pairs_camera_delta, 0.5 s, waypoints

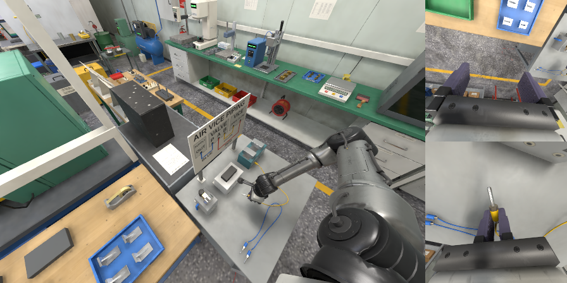R 213 297 765, -15 60 78, 29 -73 62, 13. L -404 321 148, 0 64 77, 69 -56 47, 94. Base. Camera 1717, 0 -64 -77

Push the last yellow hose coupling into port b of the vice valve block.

R: position x=+15 y=-31 z=+53 rotation rx=+0.3 ry=+15.2 rz=+18.2 grip=-12 | L: position x=+0 y=+0 z=+0 | base forward=+0 left=+0 turn_left=+0.0
